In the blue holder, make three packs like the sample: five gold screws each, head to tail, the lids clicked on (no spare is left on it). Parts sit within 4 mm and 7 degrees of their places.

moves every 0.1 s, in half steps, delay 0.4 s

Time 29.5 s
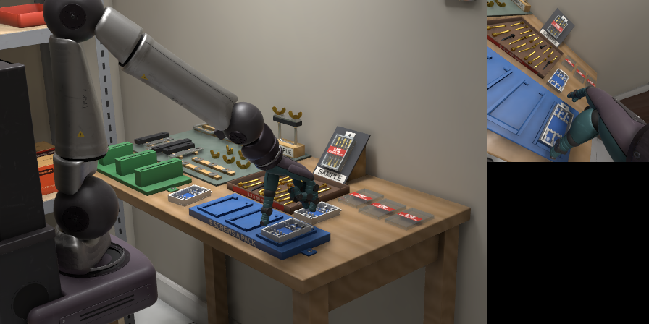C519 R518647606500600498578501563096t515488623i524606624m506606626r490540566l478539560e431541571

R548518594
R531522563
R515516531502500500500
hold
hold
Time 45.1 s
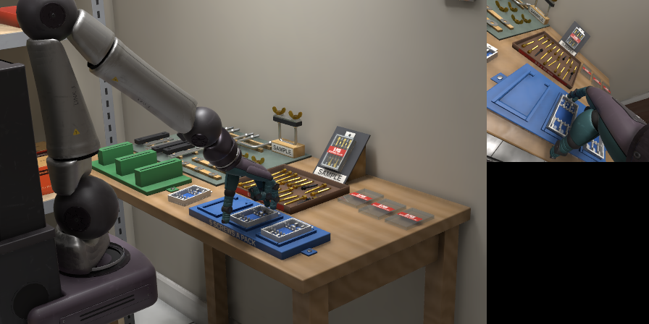C519 R497652618500600500578500562096t515488623i524606624m507606625r490541566l479539560e417541572

R504472501
R500472500
R500478500
hold
hold
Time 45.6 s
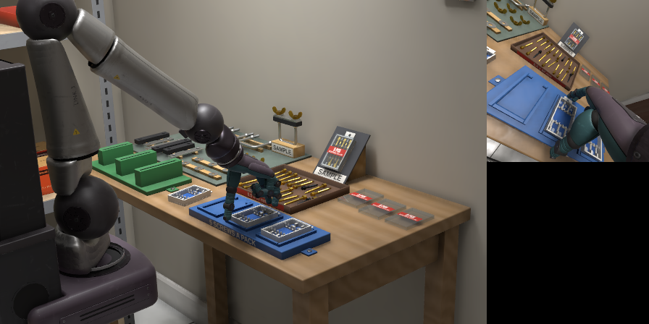C519 R498649619500600500578500562096t515488623i524606624m507606625r490541566l479539560e416541573

hold
hold
R500500498
hold
hold
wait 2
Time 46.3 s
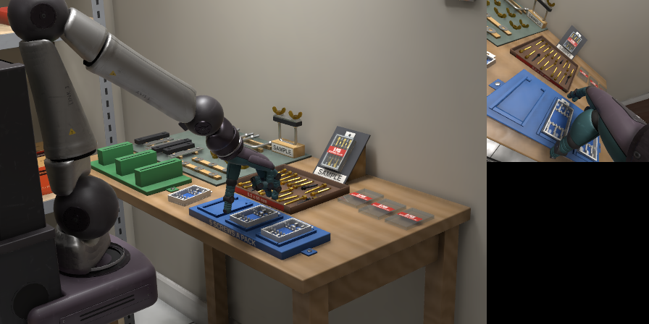C519 R498647619500600500578500562096t515488623i524606624m507606625r490541566l479539560e414542573

R484500520500498500500t500503501i500498501m500497500
R467500543500496500500
R443498573500494500500
R427498595500492500500
R416498608500490500500e471506517
R412500615502490501500e469506528
R410500617502490501500e473508533
R408500618502490501500e479508534
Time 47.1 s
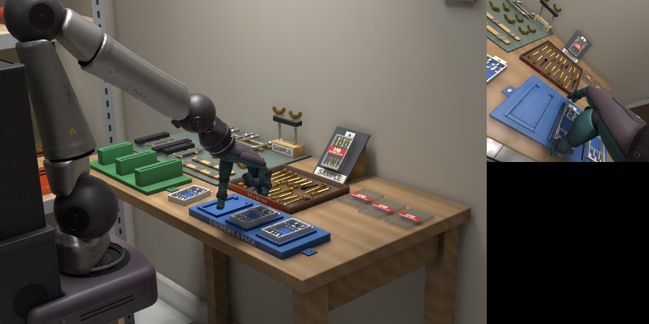C519 R491647629500600500577500564096t515491624i524604625m507604625r490541566l479539560e410542574

R408500618500488500500e485506534
R411504613500488502500e491506539
R427516593500490502500e497506542
R446526568502492501500e504506542
R468524538e507504529
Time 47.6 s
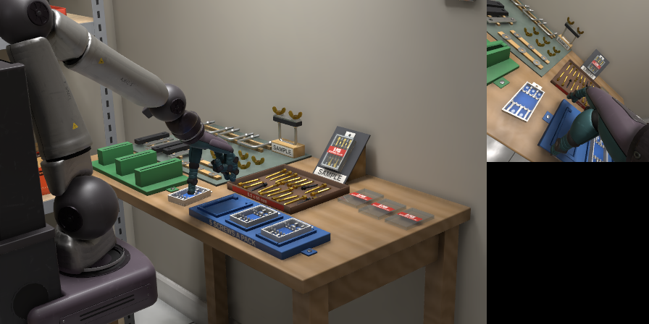C519 R473647653500600500572500570096t515491624i524604625m507604625r490541566l479539560e405544580

hold
hold
hold
hold
R500498498
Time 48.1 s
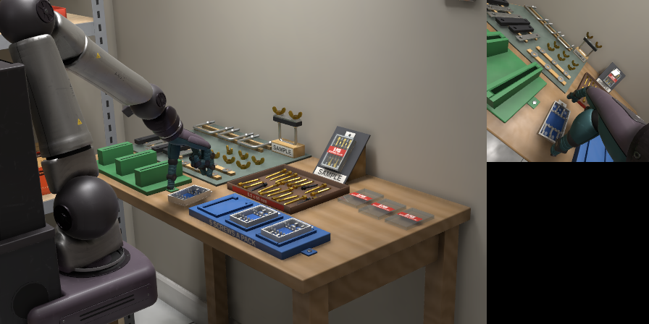C519 R463650666500600500568500573096t515491624i524604625m507604625r490541566l479539560e404545587

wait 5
R501498498
hold
hold
R501512498
R501524496498502500500
R501534496e510502524
R501532498e516500523
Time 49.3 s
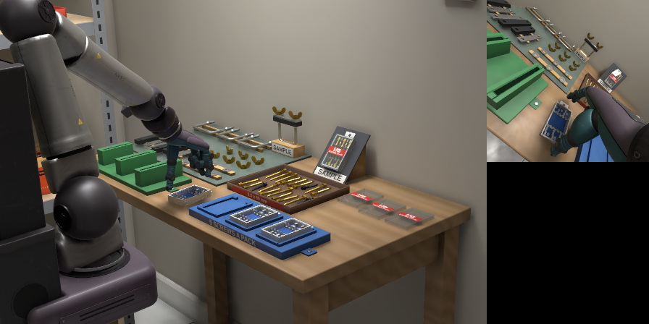C519 R463650666500600500568500573096t515491624i524604625m507604625r490541566l479539560e405545587

R500526498e516500517
R500518498e513500511
hold
hold
hold
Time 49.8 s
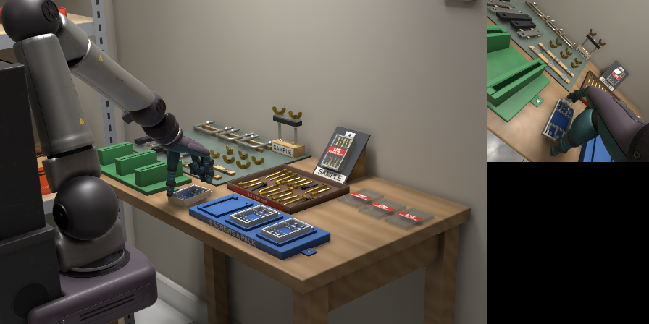C519 R463655666500600499569500573096t515491624i524604625m507604625r490541566l479539560e407545591

hold
Rt500506500i500496500m500494500
hold
Rt500505500i500496500m500494500
Rt500505500i500495500m500494500
Rt500506500i500495500m500494500
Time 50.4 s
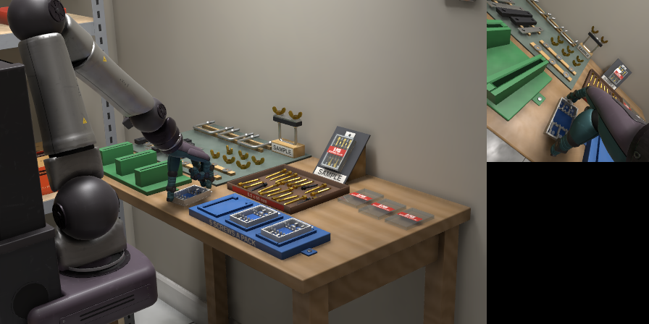C519 R463657666500600499569501573096t515491624i524603625m507603625r490541566l479539560e408545592

Rt500506500i500495500m500494500
Rt500502500i500499500m500499500
Rt500506501i500498500m500498500l500501499
Rt500511501i500496501m500496500r500500497l500501498
Rt500514501i500495501m500493500l501500497
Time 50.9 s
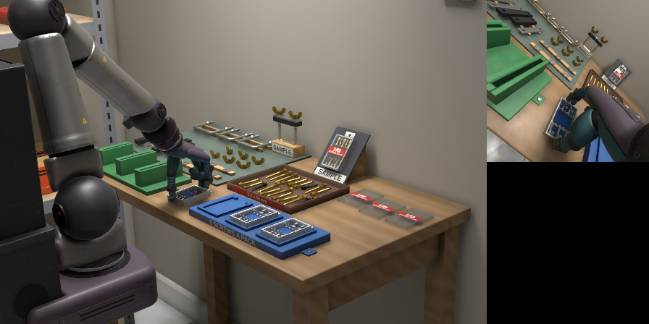C519 R463657666500600499569501573081t515499624i524595625m507595625r490541566l479539560e408545592

Ri500494501r500500497l501500497
R501492498r500500497
R501482498t501513501l500500498
R501470498t501512500r500500497l500500498
R501460496502500500500
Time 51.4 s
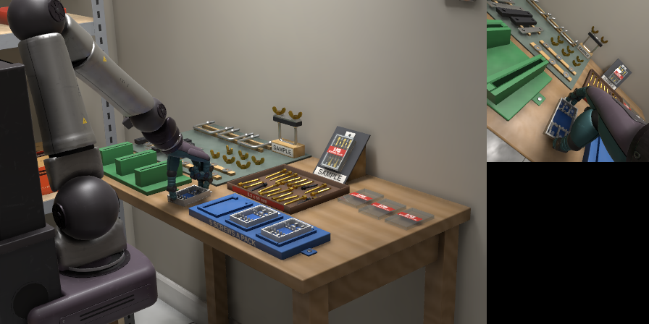C519 R462657666500600499569501573079t515500624i524595626m507594625r490541563l479539557e408545592

R513450485504502499500t500508500i499496500m500495500r500501497l500501498
R525444467506506501500t500510500i499494500m500494500
R541456447509508502500
R552474433509510502500t500512500i500495500m500494500r499501498l500501498
R561490424509510502500e515494451
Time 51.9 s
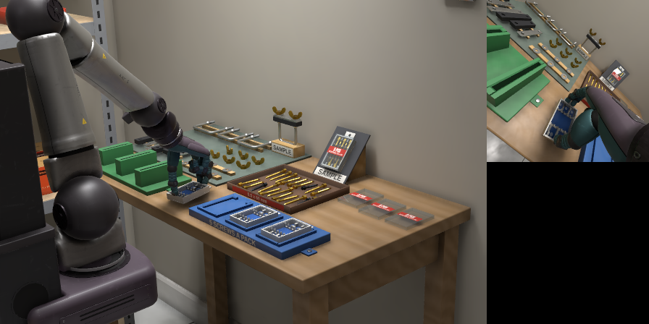C519 R463652666500600500569500573071t515506625i524592626m507591625r490540559l479539554e408544586

R567498417511512502500e504498462
R574498411513514501500e499500467
R570504414513514501500
R561510424510512500500
R543514445506508501500
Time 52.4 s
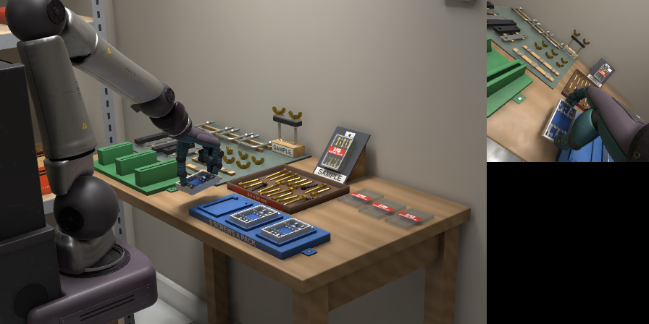C519 R472645655499600506573497569070t515505625i524591626m507590625r490542556l478541551e412542573

R525510467
hold
hold
R503500495
hold
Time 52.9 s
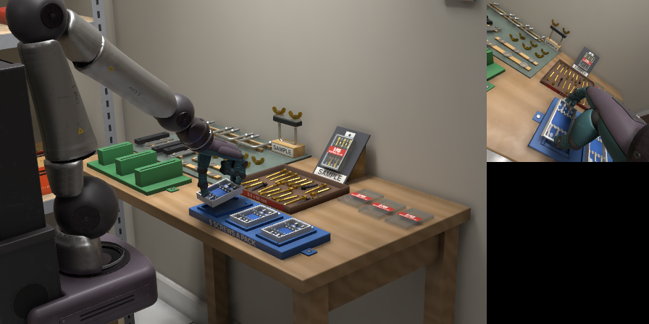C519 R483647641499599513578493563070t515505625i524591626m507590625r490542556l478541551e415542569

Rt502512500m499494500r500501499l500501500
hold
hold
R504508501496500501500t501511500m500495499
R507516503495500503500t500509500i500497500m500496500
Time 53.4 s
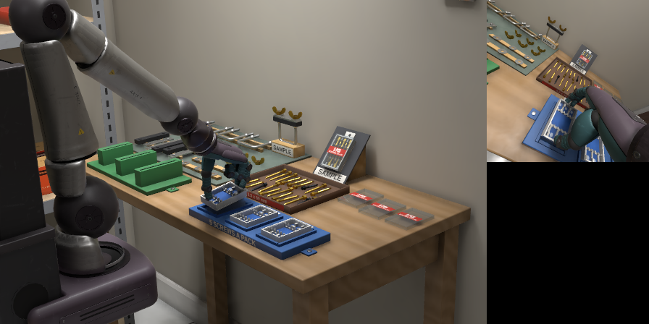C519 R484647640499599513578493562070t515505625i524591626m507590625r490542556l478541551e415542569

R507518503495500503500t500507500m500497500
R502512501497500503500i500498500r500500501
R499508496496500501500t500506500r500500502l501499501
R498504492t500505500m500497500l501499502
R499502488r500499502
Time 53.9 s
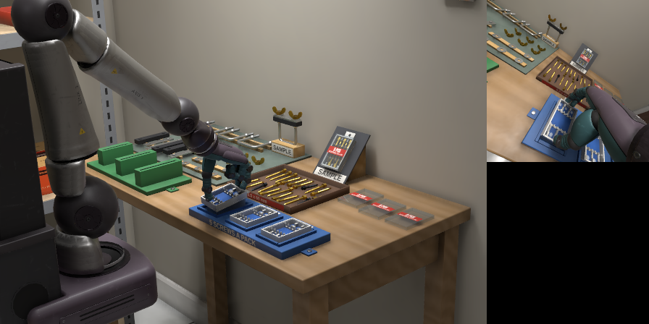C519 R485649640498599511578495562071t516505625i524591625m506590625r490543556l478542551e418541570

R499502488498500500500i500498500
Rt499504500r500499501l500499501
Rr500500501
Rr500500501
hold
